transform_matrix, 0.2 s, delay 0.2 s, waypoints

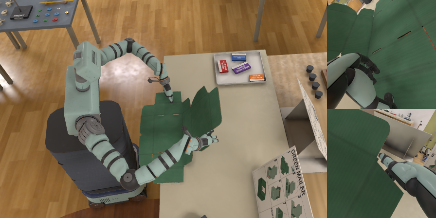R 630 -306 159, 1 46 -89, 100 -5 -1, 0, tips 54 81 67, 20 67 88, 4 70 93. L 498 99 13, 1 -1 -100, -34 94 -1, 29, tips 13 -11 91, 13 -68 92, 5 -36 62. Base. Camera 463 -1076 1519, 0 59 -80, 98 -14 -11
right matrix: 0.048 0.999 0.011 0.630 0.884 -0.048 0.465 -0.306 0.465 -0.012 -0.885 0.159; gripper: 0.000; thumb: 0.054 0.081 0.067; index: 0.020 0.067 0.088; middle: 0.004 0.070 0.093
left matrix: -0.939 -0.345 0.005 0.498 -0.345 0.939 -0.005 0.099 -0.003 -0.007 -1.000 0.013; gripper: 0.029; thumb: 0.013 -0.011 0.091; index: 0.013 -0.068 0.092; middle: 0.005 -0.036 0.062
base: 0.000 0.000 0.000

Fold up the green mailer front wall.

right matrix: 0.048 0.999 0.004 0.630 0.883 -0.044 0.467 -0.307 0.467 -0.019 -0.884 0.157
left matrix: -0.926 -0.378 0.003 0.503 -0.378 0.926 0.002 0.117 -0.004 0.000 -1.000 -0.004; index: 0.013 -0.067 0.091; middle: 0.005 -0.037 0.063
base: 0.001 0.000 0.000
